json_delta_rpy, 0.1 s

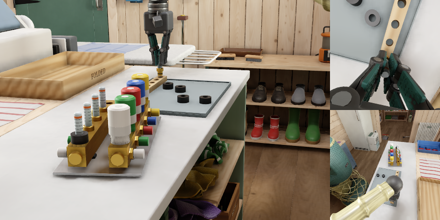R 719 -303 82, -1 1 -100, 99 -16 -1, 8. Camera 471 1144 350, 15 -95 -28, -99 -15 -2

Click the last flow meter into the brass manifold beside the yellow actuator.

{"arm": {"position": {"x": 2.1, "y": 17.3, "z": 6.3}, "rotation": {"roll": 0.2, "pitch": 0.0, "yaw": 0.5}, "grip": 0.00}}
